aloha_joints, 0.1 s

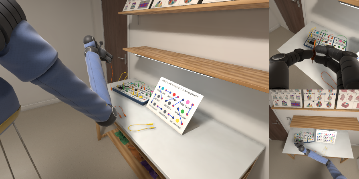R joints 23 25 -6 117 5 -96 119, 860 -439 400, 66 -35 -66, -47 -88 -1, 2, tips 0 -14 159, 15 11 160, -15 11 160. Torso joints 890. Base. Camera -338 -566 691, 90 -8 -42, -8 -100 1
[0.407, 0.434, -0.108, 2.039, 0.091, -1.680, 2.083, 0.01, 0.000, -0.014, 0.159, 0.015, 0.011, 0.160, -0.015, 0.011, 0.160, 0.890, 0.000, 0.000, 0.000]

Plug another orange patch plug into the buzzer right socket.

[0.382, 0.423, -0.135, 2.012, 0.097, -1.595, 2.082, 0.00, 0.000, -0.009, 0.156, 0.015, 0.008, 0.158, -0.015, 0.008, 0.159, 0.890, 0.000, 0.000, 0.000]
